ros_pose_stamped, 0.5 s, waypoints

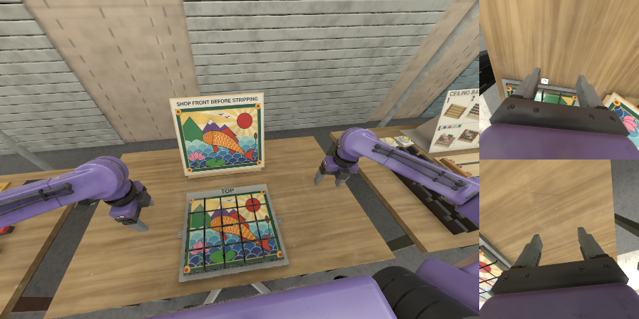R 420 -400 83, 0 0 -100, -23 -97 0, 70. L 370 250 114, 0 0 -100, 100 -1 0, 70. Base. Camera 128 -12 605, 66 -10 -75, -15 -99 0
right_pose: {position: {x: 0.4201, y: -0.4004, z: 0.0829}, orientation: {x: -0.993, y: 0.117, z: 0.000, w: 0.001}}
right_gripper: {position: 0.0702}
left_pose: {position: {x: 0.3701, y: 0.2498, z: 0.1143}, orientation: {x: 0.711, y: 0.703, z: 0.000, w: 0.000}}
left_gripper: {position: 0.0702}
base: {forward: 0.0000, left: 0.0000, turn_left: 0.000}

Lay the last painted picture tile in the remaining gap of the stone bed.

finished: true
